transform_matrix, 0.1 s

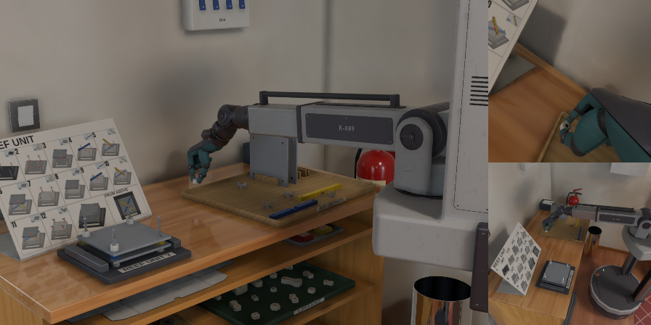R 776 -213 72, 5 14 -99, 95 -30 0, 0, tips 16 36 121, 16 63 122, 7 33 70, -8 29 65, -17 31 56. Base. Camera -214 1448 627, 43 -87 -25, -90 -45 -1
matrix: 0.301 0.953 0.046 0.776 0.942 -0.304 0.142 -0.213 0.149 0.001 -0.989 0.072; gripper: 0.000; thumb: 0.016 0.036 0.121; index: 0.016 0.063 0.122; middle: 0.007 0.033 0.070; ring: -0.008 0.029 0.065; little: -0.017 0.031 0.056
base: 0.000 0.000 0.000

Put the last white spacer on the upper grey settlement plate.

matrix: 0.230 0.973 0.035 0.760 0.962 -0.233 0.145 -0.166 0.149 0.001 -0.989 0.089; thumb: 0.016 0.047 0.117; index: 0.017 0.053 0.120; middle: 0.007 0.032 0.070; ring: -0.008 0.029 0.063; little: -0.017 0.031 0.057
